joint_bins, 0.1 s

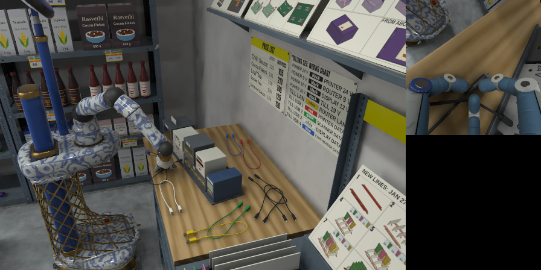R joints 66 57 15 85 17 67 -82, 394 -285 859, 14 62 -77, 93 19 32, 18, tips 0 -17 132, 15 9 132, -14 10 132. Torso joints 565. Base. Camera -1 -1678 1790, 36 81 -46, 91 -41 -2

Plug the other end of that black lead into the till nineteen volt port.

128 128 128 128 128 128 128 38 128 128 128 128 128 128 128 128 128 128 128 128 128
